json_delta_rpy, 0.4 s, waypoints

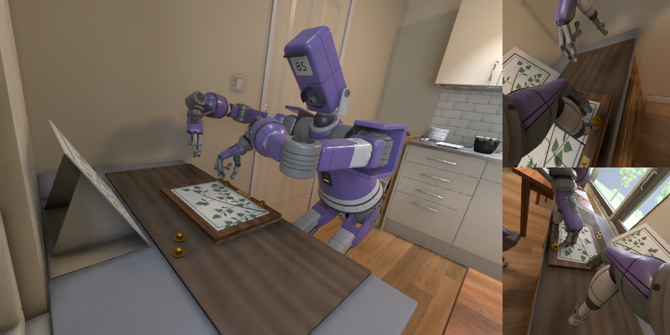R 481 -333 130, 0 0 -100, 36 93 0, 96, tips 15 -11 123, 24 105 124, 6 105 125, -10 40 66. L 416 -166 71, -1 1 -100, -82 57 1, 20, tips 15 -29 124, 24 -64 126, 6 -64 125, -10 -40 65. Base. Camera 838 597 383, -54 -79 -30, -84 54 11

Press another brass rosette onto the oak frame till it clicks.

{"right": {"position": {"x": 0.1, "y": 0.2, "z": 0.0}, "grip": 0.99, "thumb": {"thumb_x": 0.0, "thumb_y": -0.1, "thumb_z": 0.3}, "index": {"index_x": -0.1, "index_y": 0.2, "index_z": 0.3}, "ring": {"ring_x": 0.0, "ring_y": 0.0, "ring_z": 0.1}}, "left": {"position": {"x": 95.4, "y": 103.6, "z": 15.2}, "rotation": {"roll": -0.1, "pitch": 0.0, "yaw": 10.5}, "grip": 0.24, "thumb": {"thumb_x": 0.0, "thumb_y": 1.7, "thumb_z": 0.0}, "index": {"index_x": -0.7, "index_y": -1.8, "index_z": -0.7}, "middle": {"middle_x": -0.1, "middle_y": -1.5, "middle_z": 0.0}, "ring": {"ring_x": 0.0, "ring_y": 0.0, "ring_z": 0.8}}, "base": {"forward": -0.2, "left": 0.1, "turn_left": 0.0}}
